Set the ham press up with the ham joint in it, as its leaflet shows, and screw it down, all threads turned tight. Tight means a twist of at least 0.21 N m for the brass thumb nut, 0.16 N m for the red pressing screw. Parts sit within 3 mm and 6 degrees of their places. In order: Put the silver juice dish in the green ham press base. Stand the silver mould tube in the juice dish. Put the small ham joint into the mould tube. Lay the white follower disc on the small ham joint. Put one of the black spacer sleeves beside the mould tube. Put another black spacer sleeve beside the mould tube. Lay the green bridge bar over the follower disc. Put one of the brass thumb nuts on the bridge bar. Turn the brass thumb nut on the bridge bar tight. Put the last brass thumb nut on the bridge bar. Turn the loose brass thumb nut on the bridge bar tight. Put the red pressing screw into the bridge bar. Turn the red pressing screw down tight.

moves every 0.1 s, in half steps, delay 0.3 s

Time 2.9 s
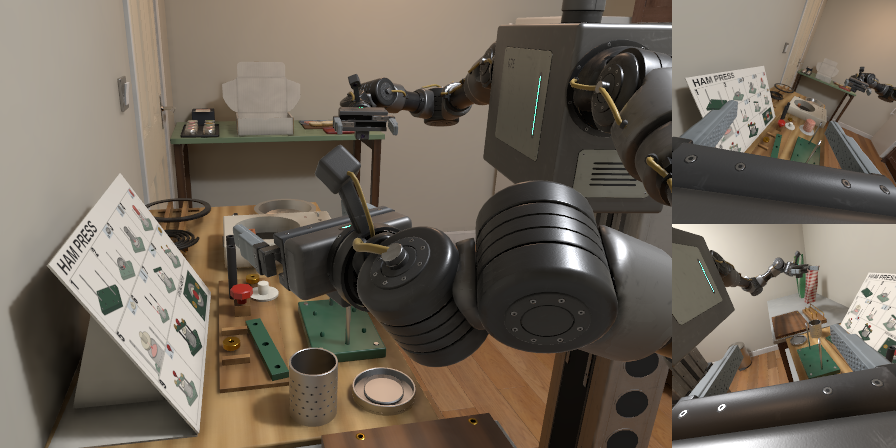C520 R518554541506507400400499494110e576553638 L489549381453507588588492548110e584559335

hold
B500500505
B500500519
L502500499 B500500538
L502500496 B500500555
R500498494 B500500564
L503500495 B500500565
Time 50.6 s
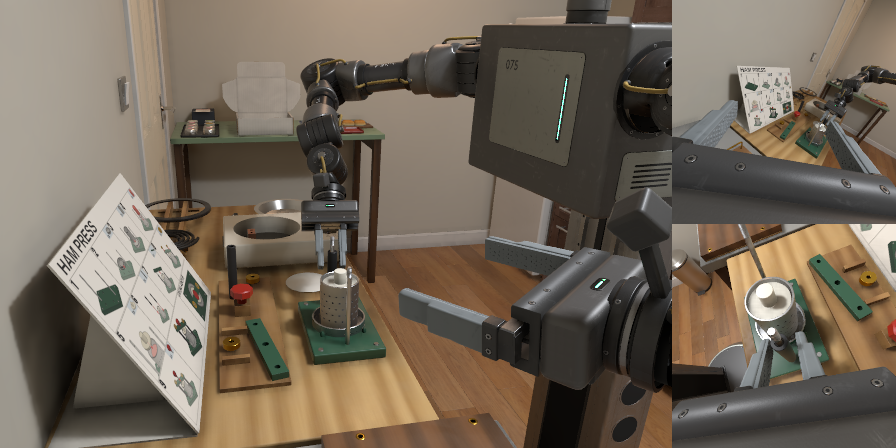C520 R500608481505572430400500493030e494534588 L523549351430507571571492570110e627559333

R477458565500518500500
R459464565503530500500
R443472553503538500504
R427480538503540500500e517478522
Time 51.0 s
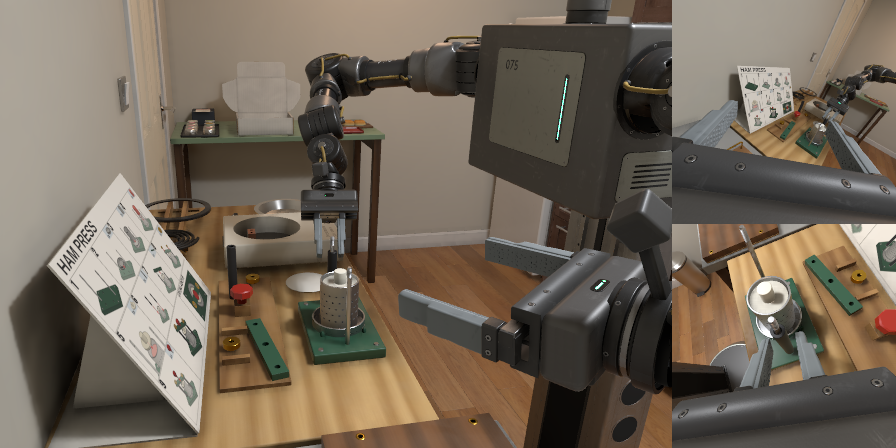C520 R498603488503572430400500496030e497532593 L523549351430507571571491570110e627559333

R417484527503542500507e505476509
R414486523503542500500e498482501
R413486526504542499500
R415488527503542497500
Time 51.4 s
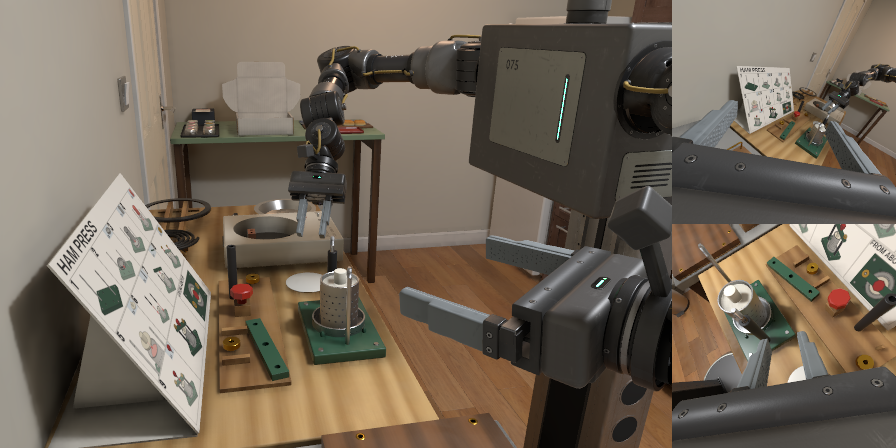C520 R485598498484573433403500523037e503526603 L523549351430507571571492570110e627559333

R418488525502542499500
R417496517503536500500
R420506509503528500500
R438516496503516500500
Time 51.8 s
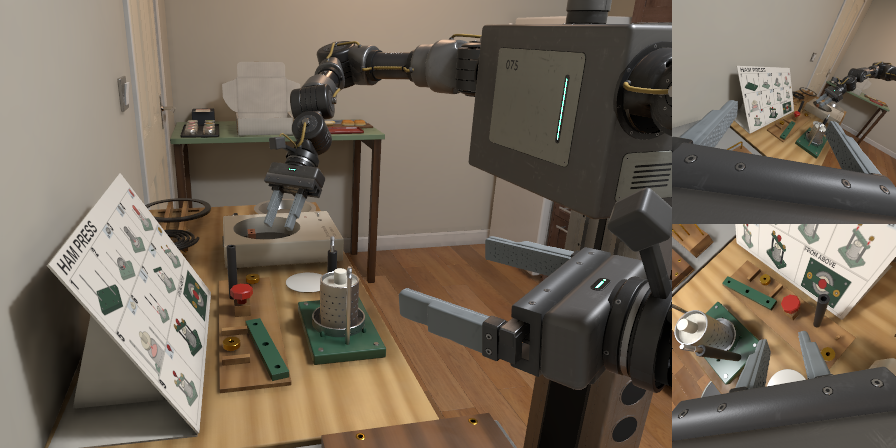C520 R470595502469574440411501546037e502524602 L523549351430507571571492570110e627559333

R461524489
R484518490
hold
R500500500
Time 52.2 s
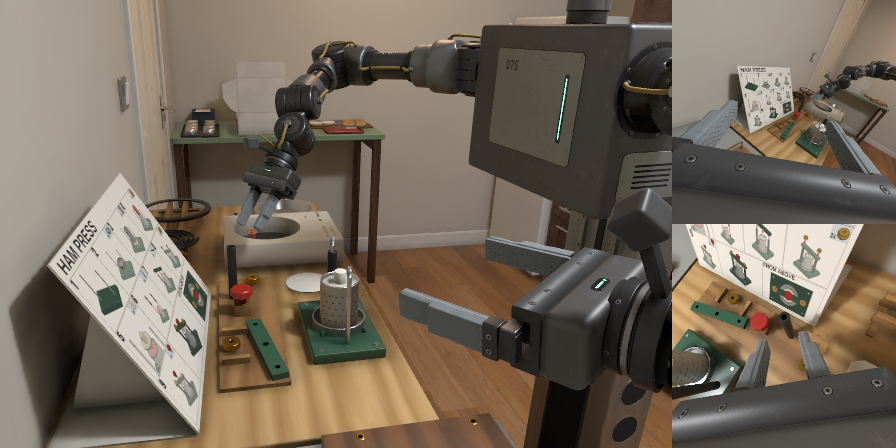C520 R456598502460575447420500560037e498524597 L523549351430507571571491570110e627559333

hold
hold
R494512490
R486526481498500501500e487514479
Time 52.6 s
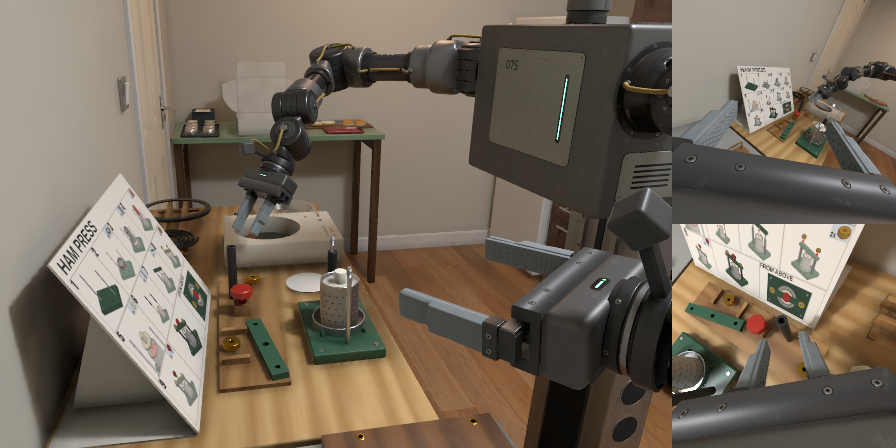C520 R455599502460575447420500560037e498525596 L523549351430507571571492570110e627559333

R479542470e480522465
R475546469e478524460
R478544469
R482534476
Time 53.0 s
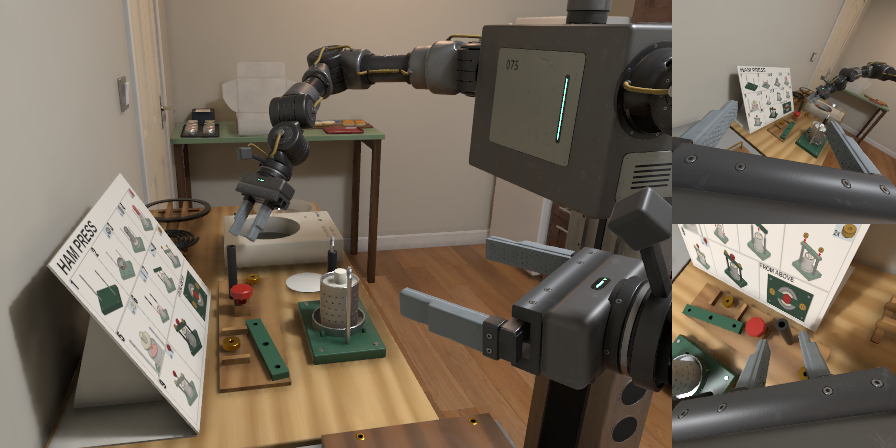C520 R453603499460575447420500560037e496527593 L523549351430507571571492570110e627559333

R488522484
R494514490
R496508495
hold
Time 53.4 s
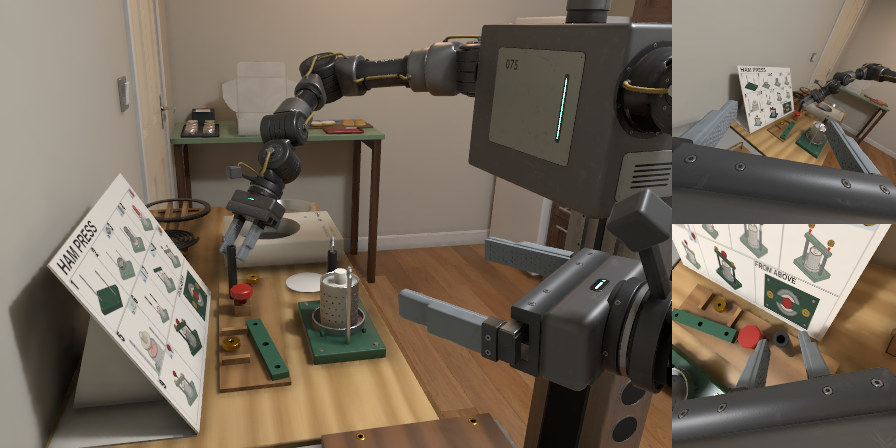C520 R449610494460575447420500560037e493531586 L523549351430507571571492570110e627559333

hold
R500500500500502500473
hold
hold
hold
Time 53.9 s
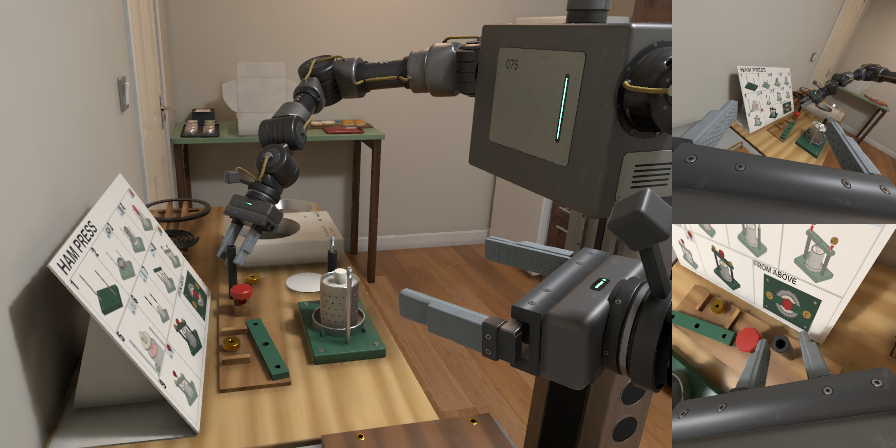C520 R449611493460575447420500560037e492532585 L523549351430507571571492570110e627559333

hold
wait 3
R500480500
R500460500
R503436497
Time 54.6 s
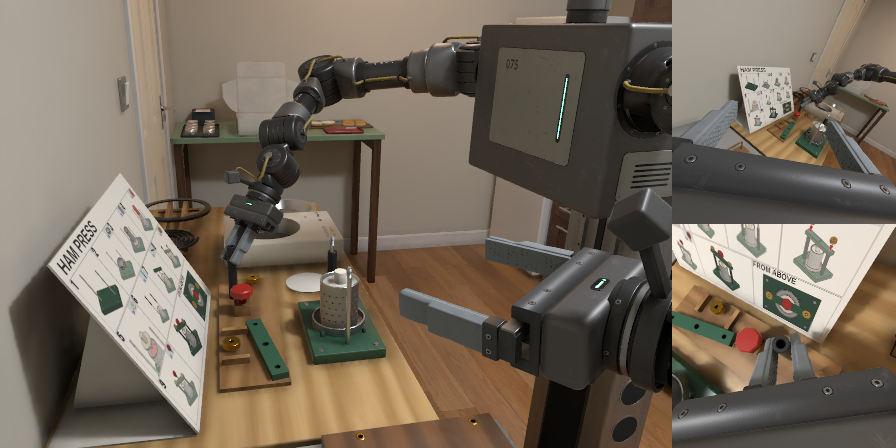C520 R449611493459575447421500561017e492532585 L523549351430507571571492570110e627559333

R513426491500498500500
R533418474500494500500
R555416454500488500500e488446484
R575422437500482500500e484446469
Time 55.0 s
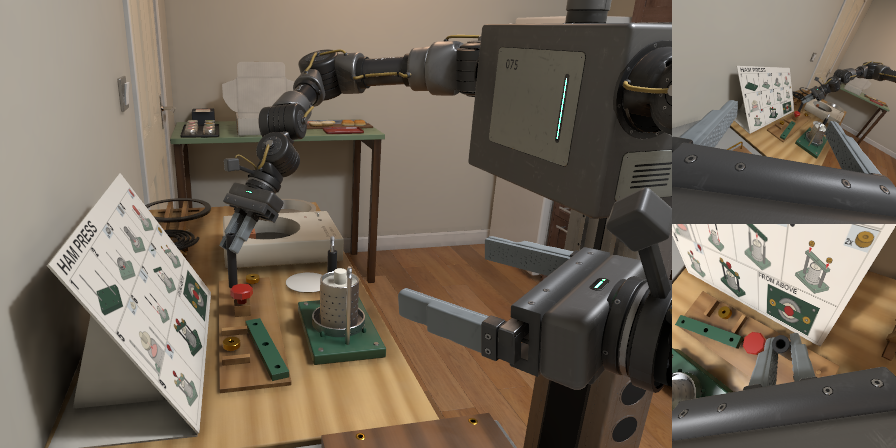C520 R450601493459574447420500561017e492527587 L523549351430507571571492570110e627559333

R585430427500480500500e480450456
R590438426500478500500e479454449
R590442426502476499500
R590442426500476500500
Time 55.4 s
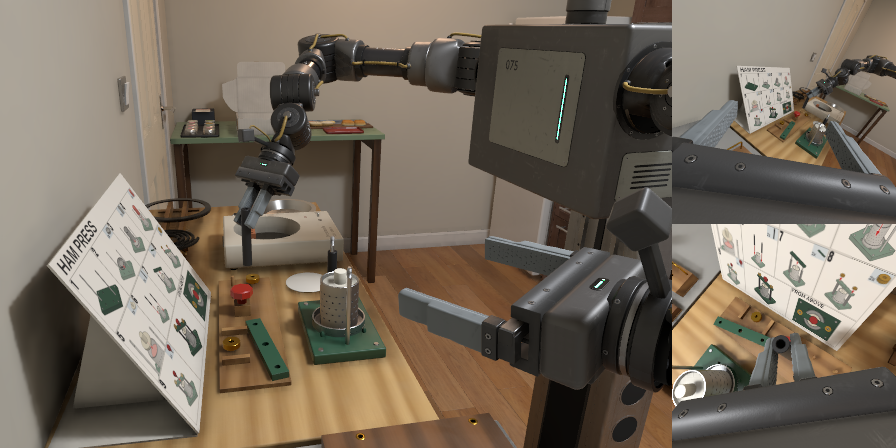C520 R462586482464574443415499553017e490517582 L523549351430507571571492570110e627559333

R591446425499476498500
R593448424499476498500
R593450424500474500500
R594452425500476500500e493444410
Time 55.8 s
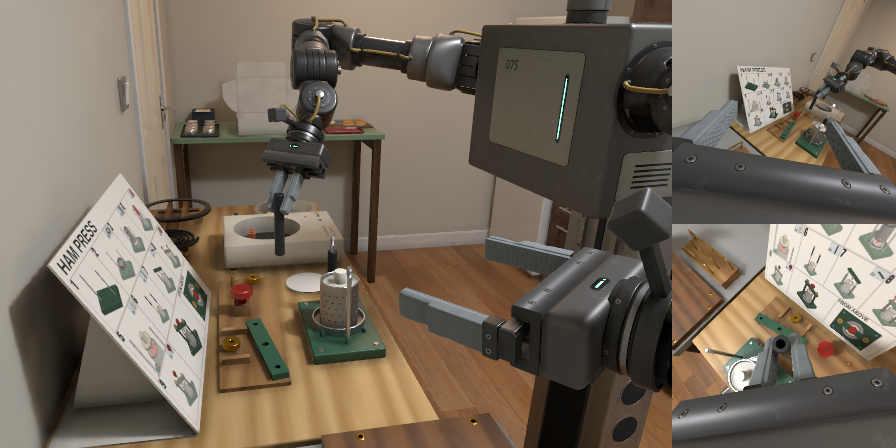C520 R480575468473574438408499539017e486508570 L523549351430507571571492570110e627559333

R593458427500478500500
R579478436500484500500
R563504450500488500500
R536526471
